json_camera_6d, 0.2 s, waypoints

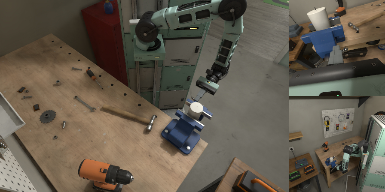R 282 17 910, -62 77 -15, -75 -52 41, 0. Camera 826, -1 -61 -79
{"arm": {"position": [0.282, 0.017, 0.910], "rotation": [-0.234, -0.368, -0.900, -0.750, -0.521, 0.408], "gripper": 0.000}}

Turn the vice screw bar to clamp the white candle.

{"arm": {"position": [0.280, 0.018, 0.916], "rotation": [-0.235, -0.364, -0.901, -0.748, -0.524, 0.407], "gripper": 0.000}}
